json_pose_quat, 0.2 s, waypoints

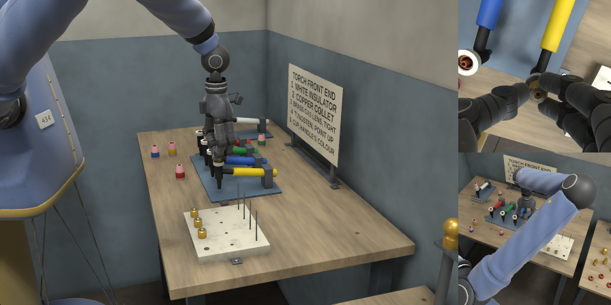R 635 -40 138, -1 0 -100, 55 -84 -1, 7, tips 0 -16 176, 15 13 177, -15 15 177. Base. Camera 731 -1221 611, -5 93 -37, 100 4 -2
{"arm": {"position": [0.635, -0.040, 0.138], "rotation": [0.002, -0.959, -0.285, 0.005], "gripper": 0.007, "thumb": [0.000, -0.016, 0.176], "index": [0.015, 0.013, 0.177], "middle": [-0.015, 0.015, 0.177]}, "base": [0.000, 0.000, 0.000]}

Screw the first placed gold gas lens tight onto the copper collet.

{"arm": {"position": [0.636, -0.039, 0.138], "rotation": [0.001, -0.997, -0.075, 0.003], "gripper": 0.000, "thumb": [0.000, -0.002, 0.170], "index": [0.015, 0.005, 0.174], "middle": [-0.015, 0.005, 0.174]}}
